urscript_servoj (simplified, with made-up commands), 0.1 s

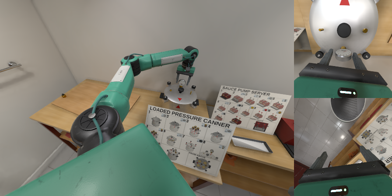R joints 107 44 -82 129 -68 97 -93, 397 -148 1146, 0 0 -100, 0 100 0, 110. L joints 91 56 -85 77 -91 96 -128, 667 461 1050, 0 1 -100, -52 85 0, 66. Torso joints 652. Base. Head 57 41. Camera 101 72 1450, 40 63 -66, 84 -54 0
right: servoj([1.8710, 0.7695, -1.4389, 2.2551, -1.1871, 1.6927, -1.6184])
right: rq_move(0)
left: servoj([1.5967, 0.9758, -1.4797, 1.3364, -1.5908, 1.6807, -2.2344])
left: rq_move(102)
set_torso([0.652])
set_base([0.000, 0.000, 0.0000])
set_head([0.9990, 0.7194])

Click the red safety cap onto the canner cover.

left: servoj([1.6156, 0.9762, -1.4728, 1.3345, -1.5860, 1.7045, -2.2371])
set_base([0.000, 0.000, 0.0003])
set_head([0.9974, 0.7196])
